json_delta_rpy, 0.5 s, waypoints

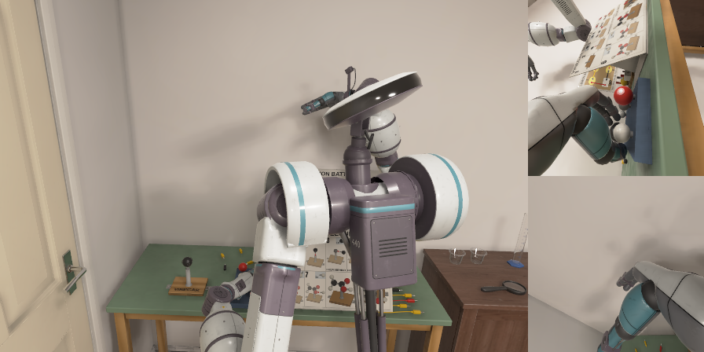R 619 -55 710, 24 89 -38, 94 -31 -13, 119, tips 21 -14 152, 30 130 154, 6 130 155. L 463 246 52, 86 -2 -52, -22 89 -40, 49, tips 21 -23 153, 34 -93 155, 9 -93 155. Base. Camera -762 471 926, 92 -24 -32, -25 -97 1

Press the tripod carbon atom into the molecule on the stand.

{"right": {"position": {"x": 0.3, "y": 0.3, "z": 0.3}, "rotation": {"roll": 0.0, "pitch": -0.2, "yaw": -0.2}, "thumb": {"thumb_x": -0.1, "thumb_y": 0.1, "thumb_z": 0.0}}, "left": {"position": {"x": 0.3, "y": -0.1, "z": 0.4}, "grip": 0.28, "thumb": {"thumb_x": 0.1, "thumb_y": -7.8, "thumb_z": 0.0}, "index": {"index_x": 0.0, "index_y": 10.7, "index_z": 0.0}, "middle": {"middle_x": 0.0, "middle_y": 9.1, "middle_z": 0.0}}, "base": {"forward": 0.4, "left": 0.0, "turn_left": 0.0}}
